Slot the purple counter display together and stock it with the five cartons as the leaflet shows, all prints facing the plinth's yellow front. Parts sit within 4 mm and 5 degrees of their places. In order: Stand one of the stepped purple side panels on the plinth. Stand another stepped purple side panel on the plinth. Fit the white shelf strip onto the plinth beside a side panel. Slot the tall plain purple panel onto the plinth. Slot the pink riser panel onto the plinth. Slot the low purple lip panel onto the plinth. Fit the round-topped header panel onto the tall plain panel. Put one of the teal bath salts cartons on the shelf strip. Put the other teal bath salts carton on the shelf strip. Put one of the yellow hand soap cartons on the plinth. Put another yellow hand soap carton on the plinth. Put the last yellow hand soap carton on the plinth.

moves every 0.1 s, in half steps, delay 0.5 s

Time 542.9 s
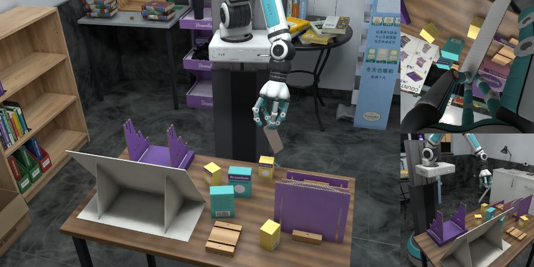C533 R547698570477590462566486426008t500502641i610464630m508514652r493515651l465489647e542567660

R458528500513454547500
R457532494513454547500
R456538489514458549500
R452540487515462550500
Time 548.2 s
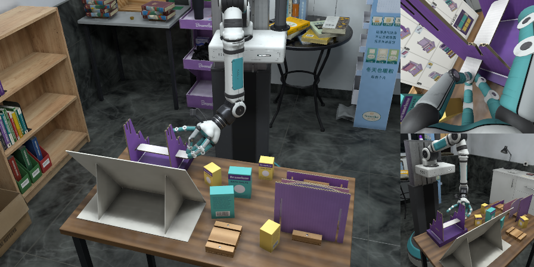C533 R473733583425549456542587525009t500503641i610464630m508515652r493515651l465489647e522602627

R493498505499500498500
hold
R497496502499500496500
hold
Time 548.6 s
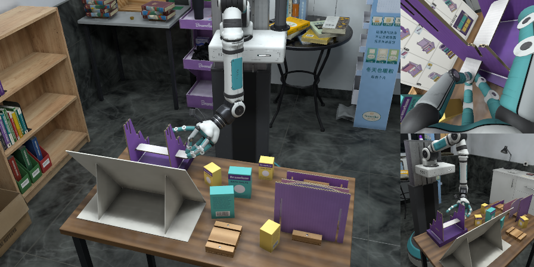C533 R472733584424549456542587525009t500503641i610464630m508515652r493515651l465489647e520602627

R497496502498500497500
R498498504498500497500
R498498504499500496500
hold
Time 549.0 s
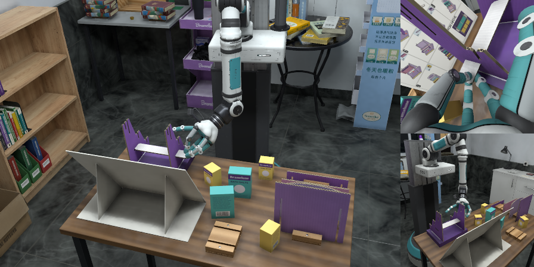C533 R471733584425549456542587525009t500503641i610464630m508515652r493515651l465489647e520602627

R497498502
R495498503
R492498503500500503500
hold
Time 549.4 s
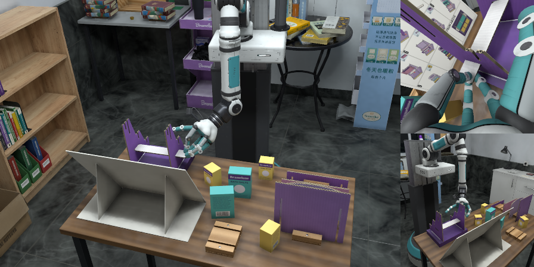C533 R470733584426551455545586524009t500503641i610464630m508515652r493515651l465489647e519600628

R497500502
hold
hold
hold
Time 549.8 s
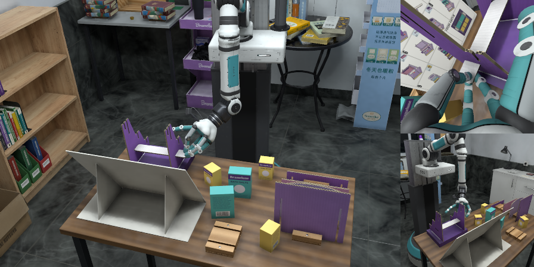C533 R470733584427551455546586524009t500504641i610464630m508515652r493515651l465489647e518600628

R500498503501500502500
R498498504
R491498504503502500500
R486498505
R489498505500500500500
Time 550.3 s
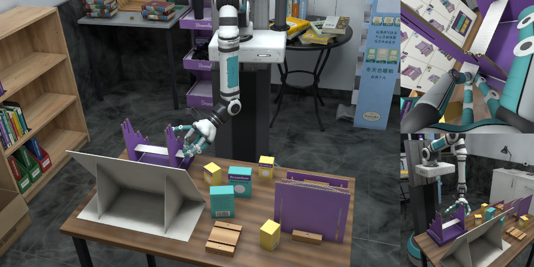C533 R469733584426551455545586524009t500504641i610464630m508515652r493515651l465489647e518601628

hold
hold
hold
Rt500487506m505506501r495506501
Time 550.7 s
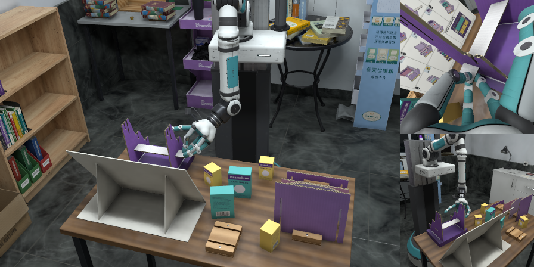C533 R468733585425551457544586525009t500504640i610464630m508515652r493515651l465489647e518601628

Rt500480508m506505501r493505501
Rt500480508m507505500r492504500
Rm506505500r494505500
Rt500502500m505506500r495506500
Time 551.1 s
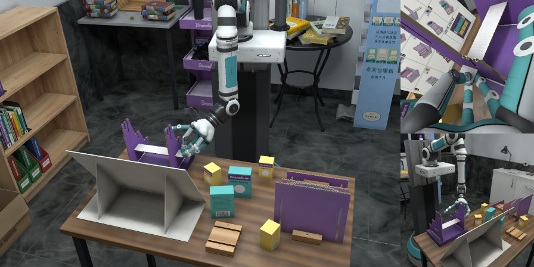C533 R467733585425551457544586525009t500504640i610464630m508515652r493515651l465489647e517601628

Rt500507498m504506500r496507500
Rt500508497m504507499r496507499
Rt500505498m505506499r496506499
Rm505506499r498503498
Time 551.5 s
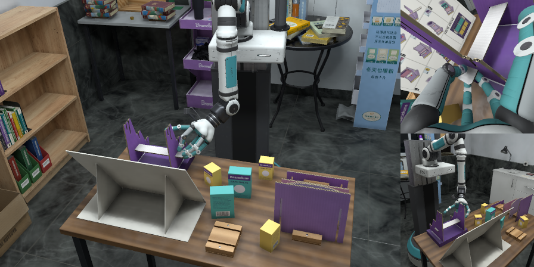C533 R467733585425551457544586525028t500484649i610464630m514520652r486520652l465489647e517601628

Rm505506499
Rm505506498
Rm505504498
Rm504501499
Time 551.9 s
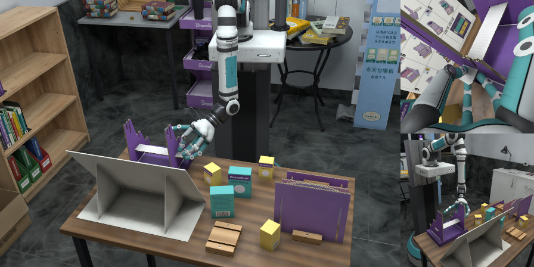C533 R468733585425551457544586525033t500491646i610464630m518527651r481527651l465489647e517601628

R501498502m501497501
R509496499m498492501
R532496490m497493501
R552496481t500499500
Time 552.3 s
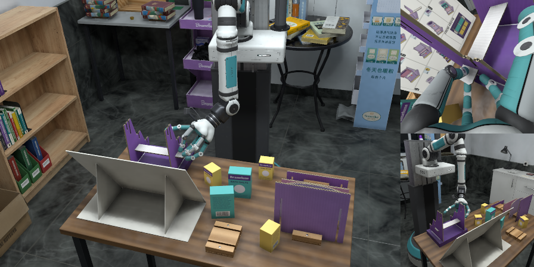C533 R468733585425551457544586525038t500492646i610464630m522532648r480528649l465489647e517601628

R542488476m499501499r499501498
R516478474t500498501m501503498
R497476478r498501498
R489480484m501503499
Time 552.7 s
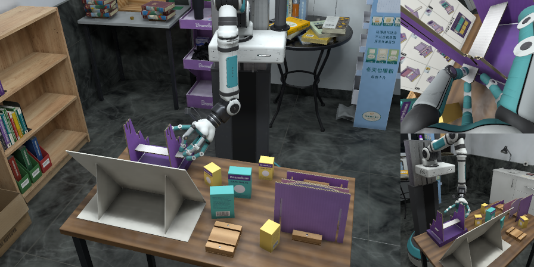C533 R471733584425551457544586525035t500492646i610464630m521527649r480528649l465489647e519601628

R485488493m501502499
R485494503
R486498508
R486498508
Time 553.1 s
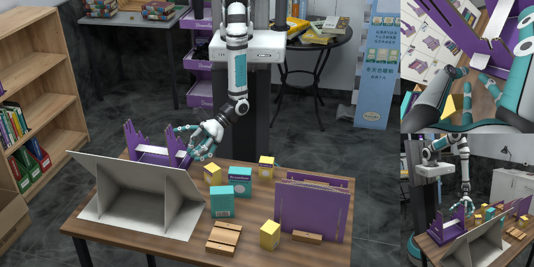C533 R476730579425550457544586525036t500491646i610464630m520527648r480529648l465489647e524599628

R485498506
R485498506
hold
hold
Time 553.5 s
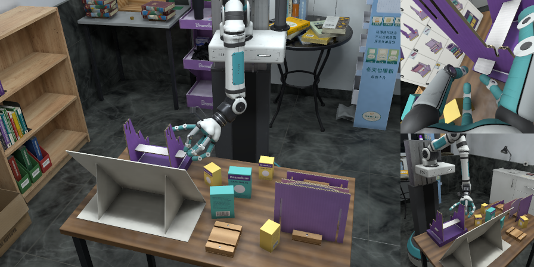C533 R473728578425551457544586525039t500490647i610464630m521530647r479529647l465489647e522597629

hold
R521498495
R545492488499502498500
R563464483499510491500
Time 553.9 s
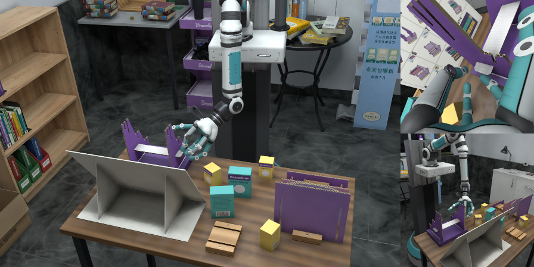C533 R471728579425551457544586525039t500490647i610464630m522530647r478529647l465489647e520597630

R569430484497518482500
R568406482493526469500
R562402477485532457500
R559418459474534452500
